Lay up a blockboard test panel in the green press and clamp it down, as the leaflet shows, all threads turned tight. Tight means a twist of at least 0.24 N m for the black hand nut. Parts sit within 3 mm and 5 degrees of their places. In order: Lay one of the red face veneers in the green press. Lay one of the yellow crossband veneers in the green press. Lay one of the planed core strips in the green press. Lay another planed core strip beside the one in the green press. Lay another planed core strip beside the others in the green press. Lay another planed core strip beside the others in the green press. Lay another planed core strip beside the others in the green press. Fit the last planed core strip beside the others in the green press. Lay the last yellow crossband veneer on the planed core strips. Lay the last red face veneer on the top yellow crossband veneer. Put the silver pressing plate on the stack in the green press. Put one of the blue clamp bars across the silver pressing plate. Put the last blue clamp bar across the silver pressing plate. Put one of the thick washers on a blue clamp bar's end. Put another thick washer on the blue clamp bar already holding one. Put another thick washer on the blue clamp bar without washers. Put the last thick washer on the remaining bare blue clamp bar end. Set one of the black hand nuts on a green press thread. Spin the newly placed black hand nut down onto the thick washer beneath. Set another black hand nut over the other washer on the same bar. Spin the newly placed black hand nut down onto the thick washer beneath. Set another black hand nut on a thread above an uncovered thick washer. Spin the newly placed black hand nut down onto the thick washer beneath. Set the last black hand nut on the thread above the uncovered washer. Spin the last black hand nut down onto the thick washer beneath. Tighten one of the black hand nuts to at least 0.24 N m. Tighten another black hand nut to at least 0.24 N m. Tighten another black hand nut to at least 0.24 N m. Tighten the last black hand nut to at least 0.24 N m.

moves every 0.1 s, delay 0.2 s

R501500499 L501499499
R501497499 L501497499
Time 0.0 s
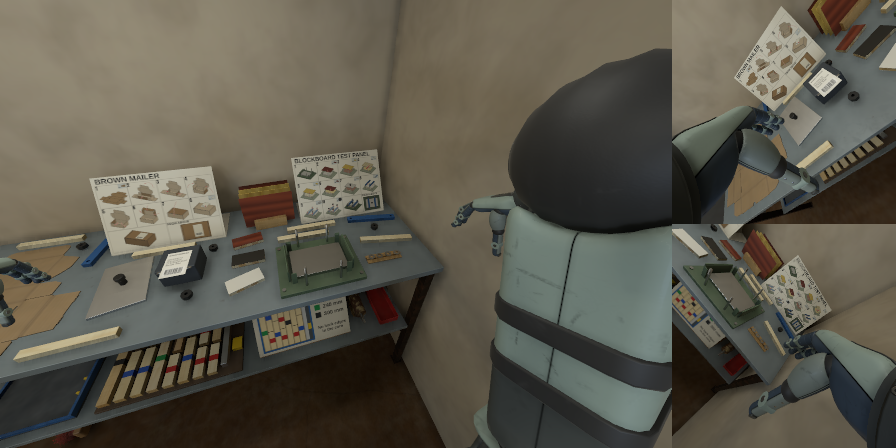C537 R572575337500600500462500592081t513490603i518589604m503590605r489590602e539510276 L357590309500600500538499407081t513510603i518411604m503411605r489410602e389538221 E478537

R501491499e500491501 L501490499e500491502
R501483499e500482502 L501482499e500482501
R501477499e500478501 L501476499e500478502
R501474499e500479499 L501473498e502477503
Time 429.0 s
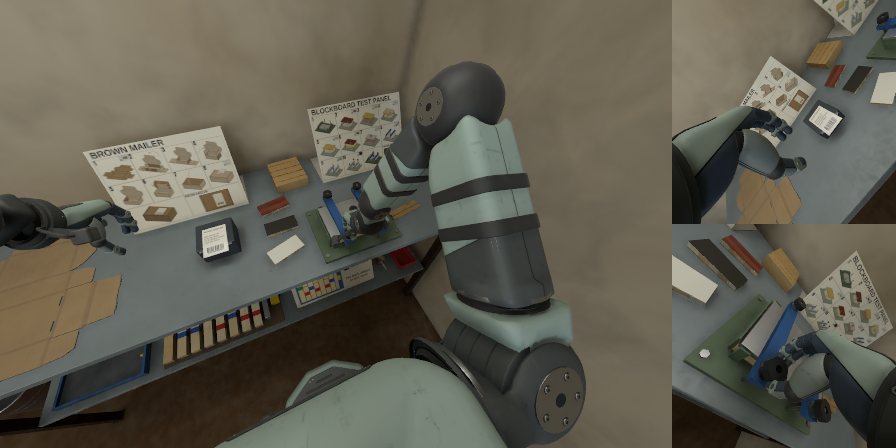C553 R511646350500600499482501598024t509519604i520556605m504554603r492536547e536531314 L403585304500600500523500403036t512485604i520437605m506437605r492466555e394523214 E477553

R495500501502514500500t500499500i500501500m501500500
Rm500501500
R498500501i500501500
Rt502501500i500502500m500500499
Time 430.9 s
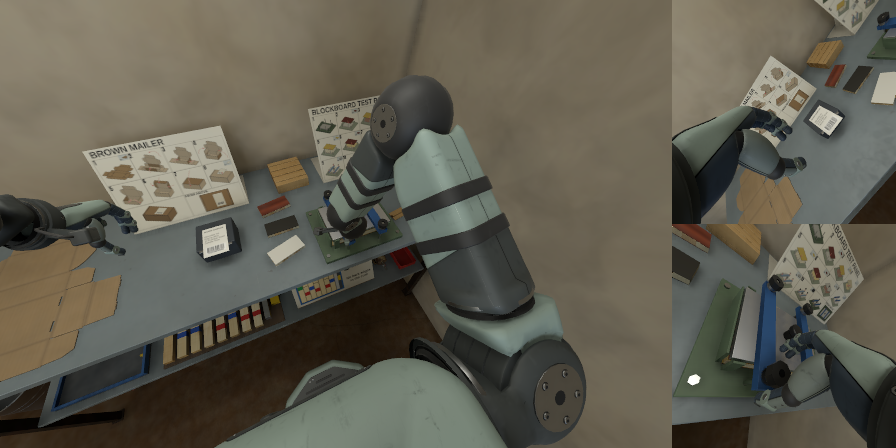C553 R510646349500600501517499599064t513501604i520577605m505578605r492534555e523533310 L403586304500600500523500403036t512485604i520437605m506437605r492466555e395523213 E477553

R507499479e500499499
R494500485e491502498
R484500489e483503494
R477500495e482503493
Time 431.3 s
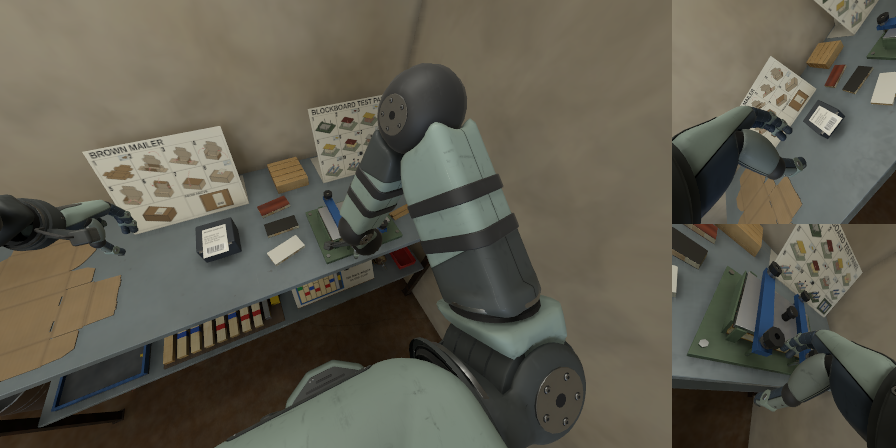C553 R516645337498600499515501599065t513501604i520578605m505578605r492534556e524530309 L403585304500600500523500403036t512485604i520437605m506437605r492466555e394523213 E477553

R472500503500500500500i502501500e485504494
R475499511
R480500517i503504499m502506500
R493503519i501501500m502510501
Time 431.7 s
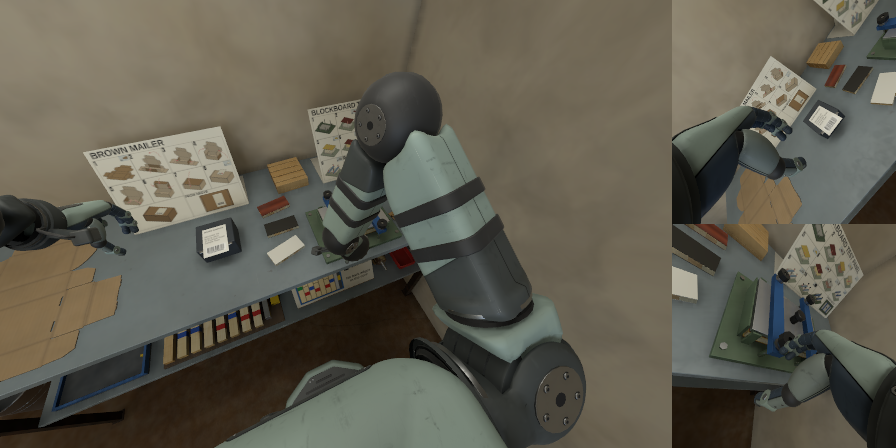C553 R508645335499600499516501599060t513501604i518574606m503573605r492534556e516531307 L403586304500600500523500403036t512485604i520437605m506437605r492466555e394523214 E477553

R507503516m502512501
R520502509m501511500
R528501502m500508500
R533500495m497504500
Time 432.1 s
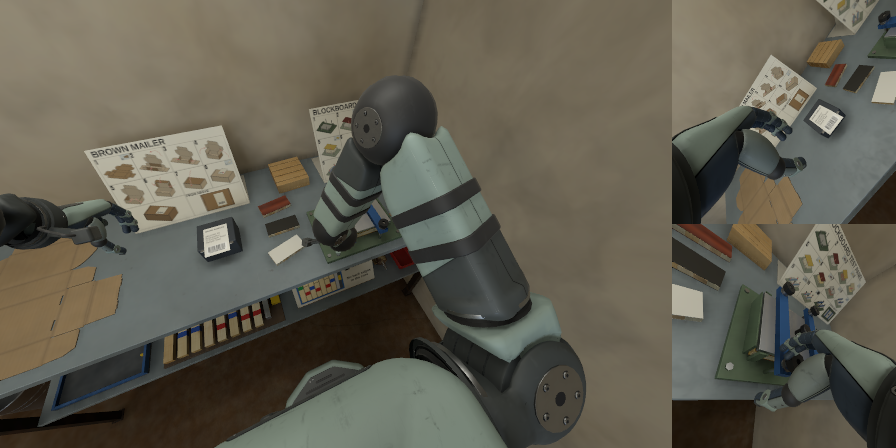C553 R505645341499600499515501599064t513501604i520578605m507575605r492534556e518531307 L404586304500600500523500403036t512485604i520437605m506437605r492466555e396523214 E477553

R529500489m496496501
R520500485i497492501m498495500
R508499484i497489502m499495500
R494499486i499492501m500496500
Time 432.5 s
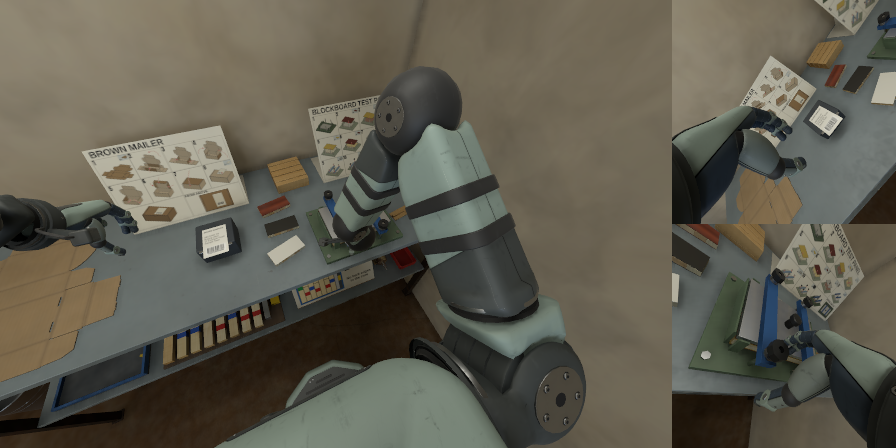C553 R515645339499600499515501599072t513501604i522586604m506584605r492534556e524530308 L404586303500600500523500403036t512485604i520437605m506437605r492466555e395523212 E477553

R484500490i500499500m500497500
R478501496i501502500
R474500503
R477500511i502506499
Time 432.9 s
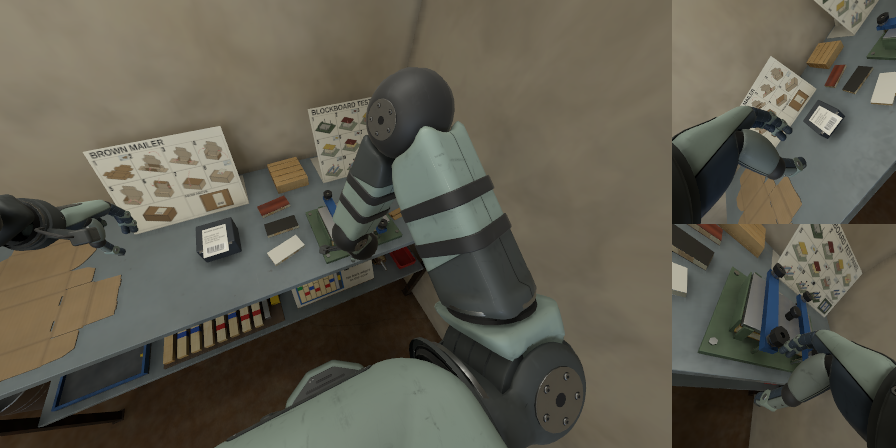C553 R513645335499600499516501599063t513501604i518574606m506579605r492534556e520530308 L403585304500600500523500403036t512485604i520437605m506437605r492466555e395523213 E477553

R481501517m502506500
R493502518i500501500m502511501
R507502516i500499500m502512501
R520502510m501511501
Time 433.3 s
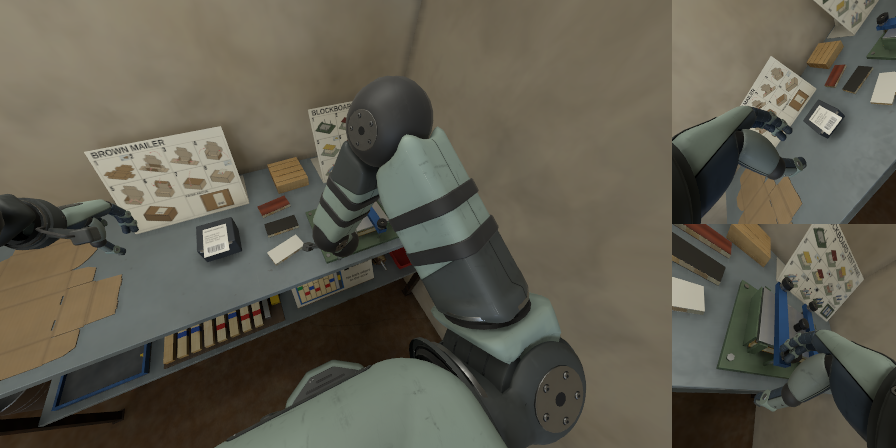C552 R503645338499600499516501599061t513501604i520578605m505569604r492534556e515531307 L403586304500600500523500403036t512485604i520437605m506437605r492466555e395523215 E477553

R528501502i500499500m500508500
R532500495m497504500
R529500489m496497500
R521500485m498495500
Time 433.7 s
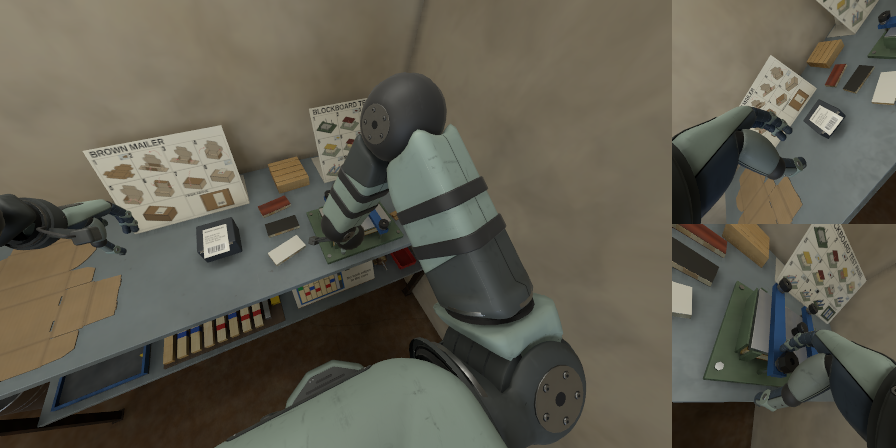C553 R509646341499600499515501599069t513501604i521578605m509586605r492534556e521531307 L404586303500600500523500403036t512485604i520437605m506437605r492466555e396523212 E477553

R509499483i497489502m499495500
R495499485i498490501m500495500
R484500490i500498500
R478500496
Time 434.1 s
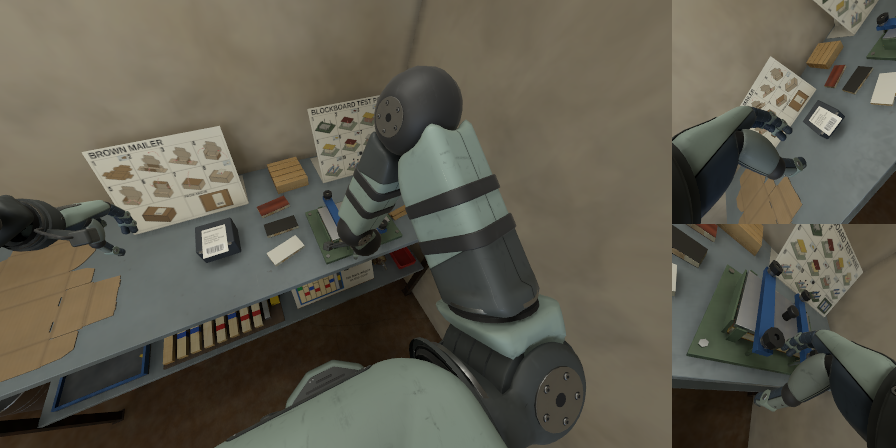C553 R516646336499600499515501599067t513501604i520579605m505581605r492534556e522530309 L403585303500600500523500403036t512485604i520437605m506437605r492466555e394523212 E477553

R474500503i502504500
R477500511i502505500
R482500516i501503500m502506501
R494502518m502511501
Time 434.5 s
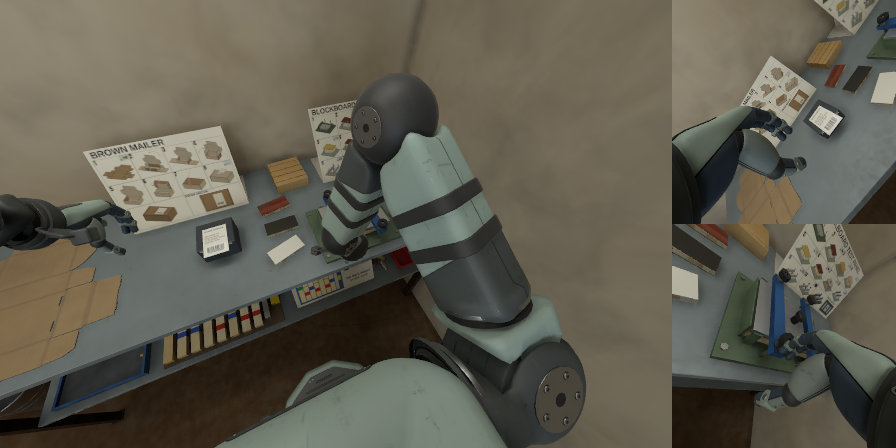C553 R508645335499600499516501599061t513501604i519575605m503572605r492534556e516531306 L403586304500600500523500403036t512485604i520437605m506437605r492466555e395523214 E477553

R507503516m501512501
R520502509m500511500
R529500502m499508500
R532500495m498503500
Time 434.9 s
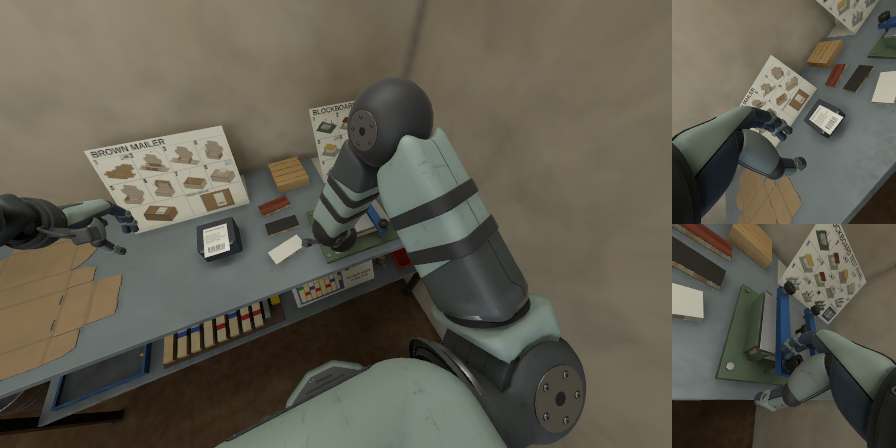C553 R504646341499600499515501599064t513501604i520578605m507576605r492534556e517532307 L404586304500600500523500403036t512485604i520437605m506437605r492466555e396523214 E477553

R529500489i499499500m497496500
R521500485i496493501m498494500
R510500483i496488502m499495500
R496499486i498490501m499496500
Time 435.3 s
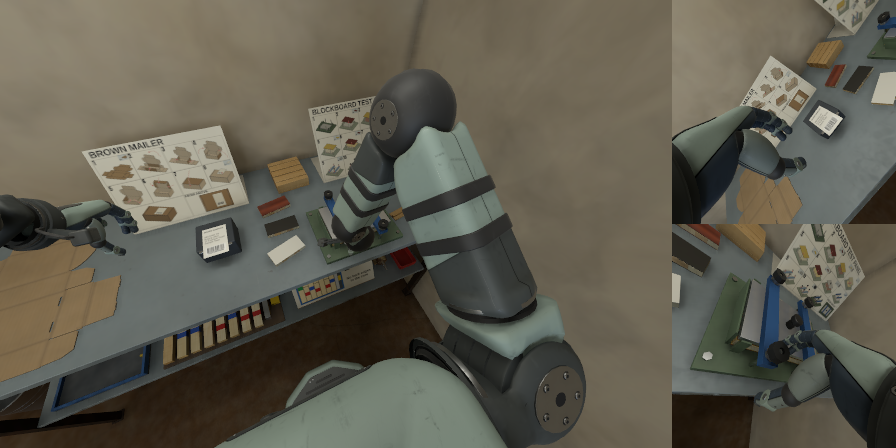C553 R514646340499600499515501599072t513501604i523587603m507584605r492534556e523530308 L404586303500600500523500403036t512485604i520437605m506437605r492466555e395523212 E477553

R484499490i500497500m500497500
R477500496i501501500
R475500502i502504500
R477499511i502506500
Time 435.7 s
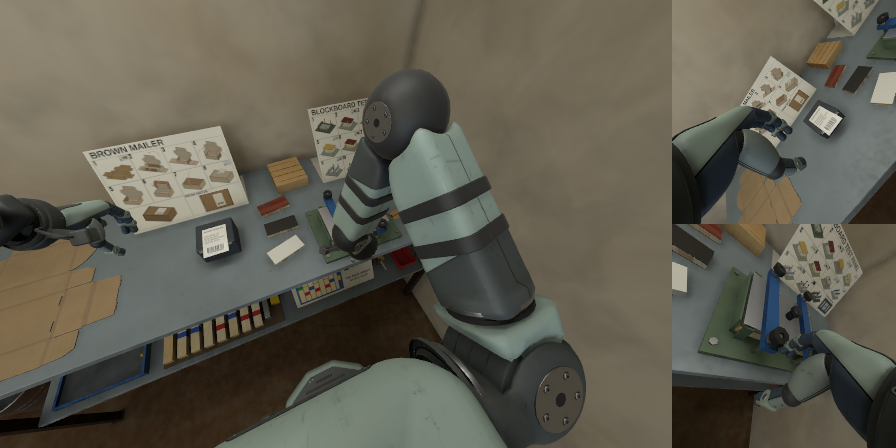C553 R513646335499600499515501599063t513501604i518574605m505579605r492534556e519530307 L403585304500600500523500403036t512485604i520437605m506437605r492466555e395523213 E477553

R482501516m502505501
R494502518i500501500m502510501
R506503516m502513501
R520502510m501511500
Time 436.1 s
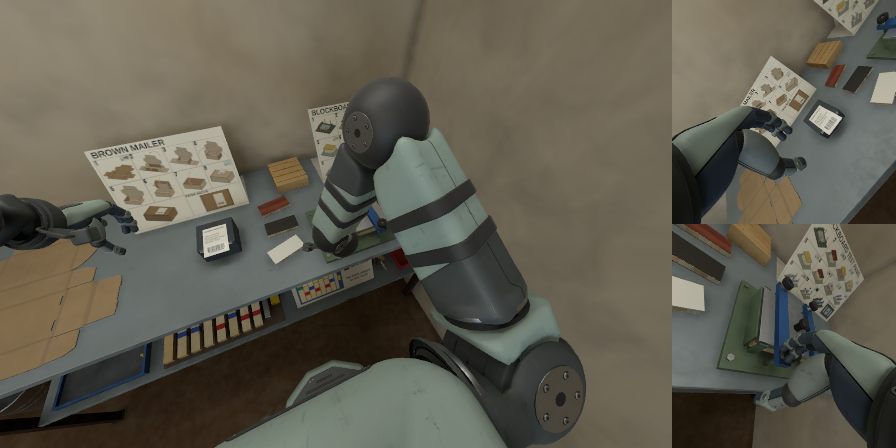C552 R504645338499600499516501599060t513501604i520578605m504569604r492534556e514532306 L403586304500600500523500403036t512485604i520437605m506437605r492466555e395523215 E477553

R529501503m500511500
R534500496
R534501490m494501501
R525501485i497495501m497495501e510500505
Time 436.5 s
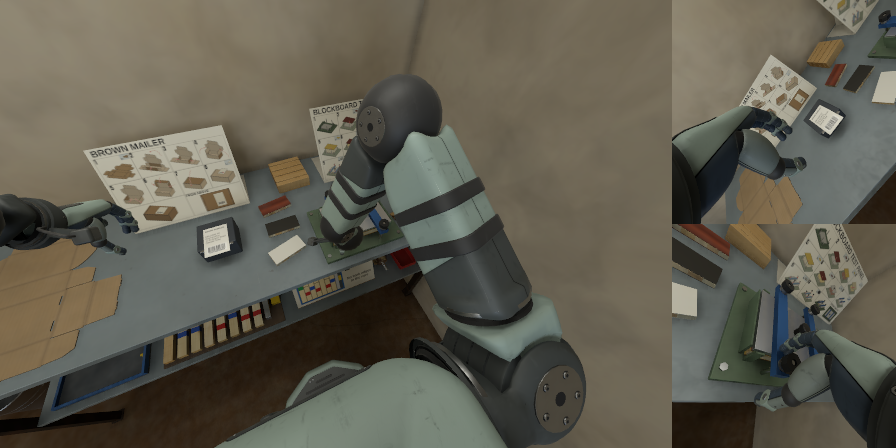C553 R508646341498600499514501599068t513501604i520578605m511583605r492534556e520531307 L404586304500600500523500403036t512485604i520437605m506437605r492466555e396523213 E477553

R513500482i495488502m498494500
R496499483i497488502m499494500
R484499488i498493500
R477500495i499500500
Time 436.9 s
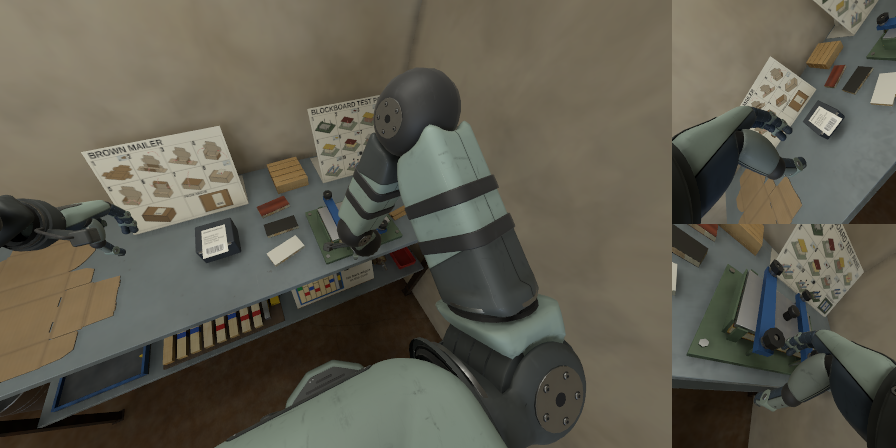C553 R516646336498600499515501599068t513501604i520580605m506582605r492534556e522531308 L403585303500600500523500403036t512485604i520437605m506437605r492466555e394523212 E477553

R475499501i501503500m500499500
R480496503i501504500
R484494504i501503500m505502500
R494496503
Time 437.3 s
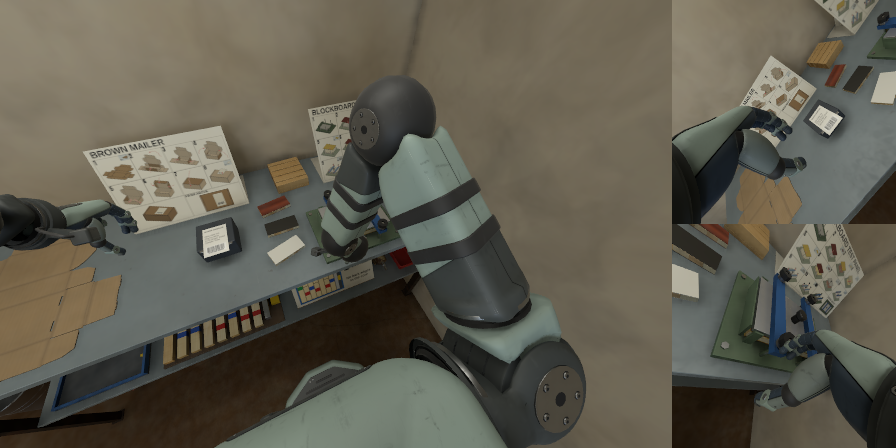C553 R509646334500600499516501599062t513501604i519575606m501576605r492534556e516531306 L403586304500600500523500403036t512485604i520437605m506437605r492466555e395523214 E477553

Rm502503500
Rm500501500
hold
hold
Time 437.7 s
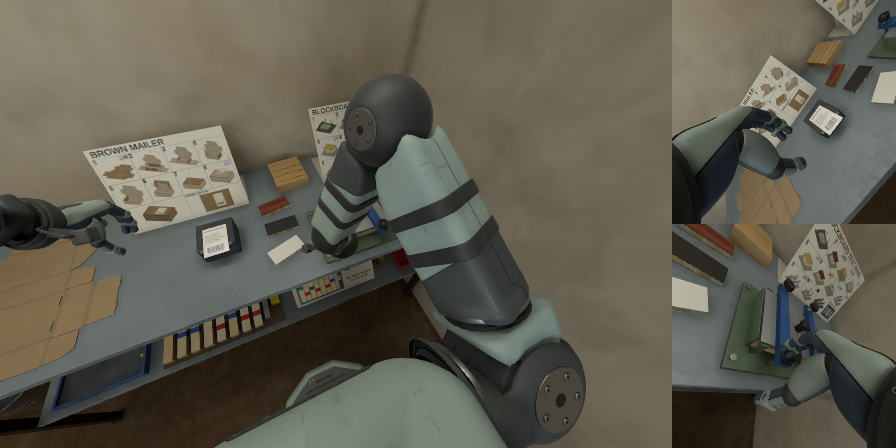C553 R504644335499600499516501599065t513501604i520578606m506578605r492534556e515530304 L403586304500600500523500403036t512485604i520437605m506437605r492466555e395523213 E477553

R501500499m499500500
hold
hold
hold
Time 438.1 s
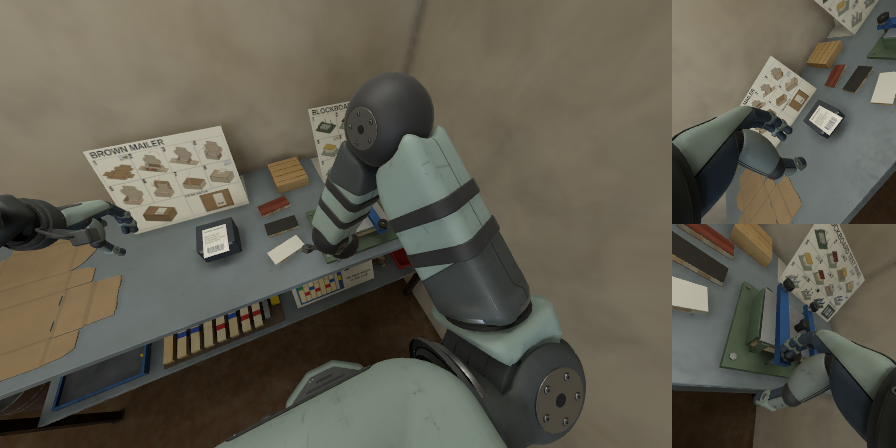C553 R504644335499600499515501599065t513501604i520578606m506578605r492534556e515530304 L403586304500600500523500403036t512485604i520437605m506437605r492466555e395523213 E477553

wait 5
Rm501500500
hold
hold
hold
Rm499500500
R501497500500499500500
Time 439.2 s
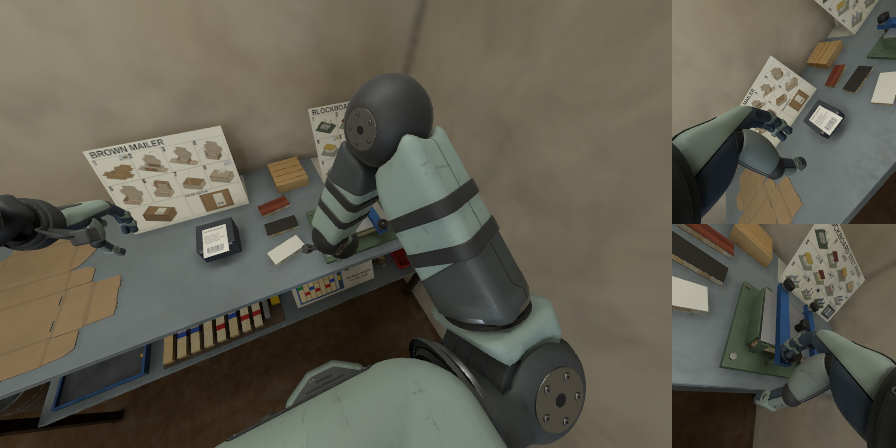C553 R504644335499600499515501599065t513501604i520578606m506578605r492534556e515530304 L403586304500600500523500403036t512485604i520437605m506437605r492466555e395523213 E477553

R501488500500497500500
R502482500500492500500
R503484500500481500500
R504489502500472500500
R505493505500469501500
